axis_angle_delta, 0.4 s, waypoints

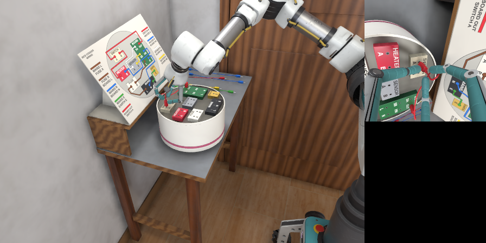R 743 -75 954, 43 -29 -86, 72 -45 52, 17, tips 0 -16 200, 12 8 199, -12 7 199. Base. Camera 351 764 1553, 29 -73 -61, -94 -32 -7

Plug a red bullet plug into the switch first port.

position: 0.4 -0.1 0.0; rotation: 0.60 0.80 0.05 15.1; gripper: 0.7; thumb: 0.0 0.6 -0.1; index: -0.5 -0.3 0.0; middle: 0.5 -0.3 0.0
base: -0.1 0.0 0.0
